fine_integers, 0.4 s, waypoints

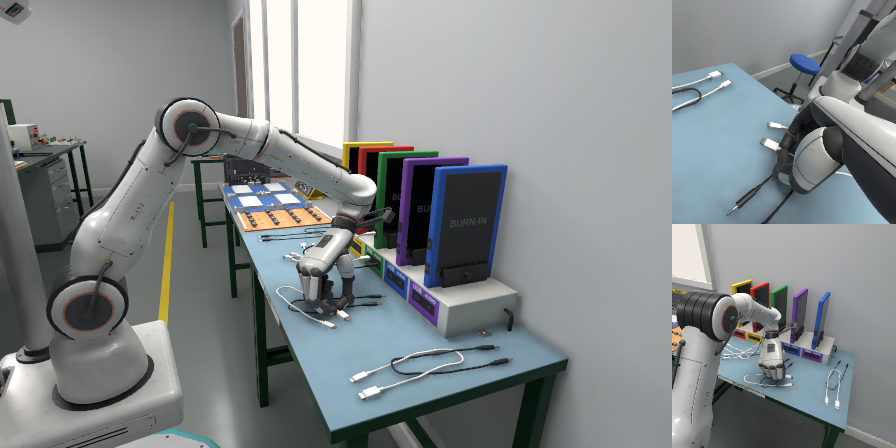R 518 -92 -3, 5 -25 -97, -98 -18 0, 0, tips 25 53 154, 27 74 157, 9 62 102, -14 57 91, -30 56 82. Base. Camera 150 -748 452, 47 83 -30, 88 -48 2
51822,-9239,-319,22737,-19006,2984,0,2507,5290,15397,2718,7360,15653,927,6213,10210,-1380,5731,9101,-2992,5613,8213,0,0,0

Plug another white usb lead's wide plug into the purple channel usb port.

51780,-9240,-132,22703,-18990,2997,27,2497,5675,15265,2728,7124,15575,924,6210,9955,-1383,5832,8853,-3002,5590,8044,0,-13,0
